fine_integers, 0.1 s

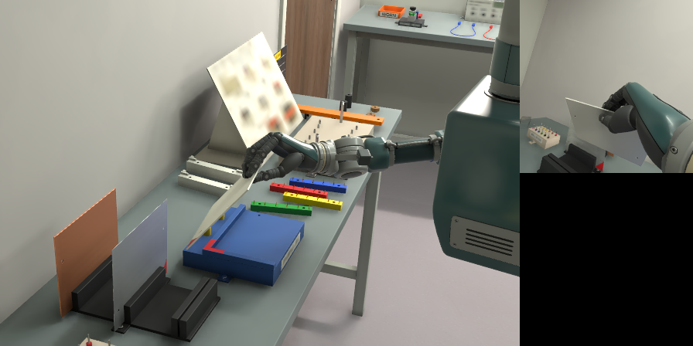R 494 -92 235, 33 85 -42, 54 19 82, 0, tips 17 41 123, 21 54 126, 4 51 125, -12 48 121, -27 48 109. Base. Camera -92 982 815, 43 -80 -43, -87 -49 4
49384,-9164,23536,-10456,-23932,-16701,0,1654,4144,12335,2061,5377,12552,355,5104,12467,-1200,4847,12072,-2672,4842,10889,0,0,0

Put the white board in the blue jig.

48521,-12818,22021,-10108,-24346,-18740,16,1739,7132,10741,1938,3350,11548,495,4444,12088,-1179,4679,11964,-2743,4853,10885,5,-14,0
